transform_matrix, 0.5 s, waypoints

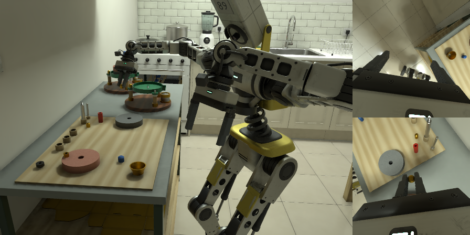R 375 -568 165, 42 38 -82, 68 -73 1, 18. L 396 280 254, 30 6 -95, 21 -98 0, 110. Base. Camera 776 880 575, -41 -83 -37, -90 44 2
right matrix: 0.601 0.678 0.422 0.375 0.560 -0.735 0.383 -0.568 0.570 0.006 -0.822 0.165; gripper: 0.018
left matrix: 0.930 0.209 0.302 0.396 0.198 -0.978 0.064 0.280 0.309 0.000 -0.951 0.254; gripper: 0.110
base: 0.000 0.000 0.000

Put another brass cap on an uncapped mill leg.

right matrix: 0.167 0.979 0.120 0.246 0.806 -0.205 0.555 -0.588 0.568 0.004 -0.823 0.164; gripper: 0.000
left matrix: 0.930 0.209 0.304 0.396 0.201 -0.978 0.058 0.280 0.309 0.007 -0.951 0.253
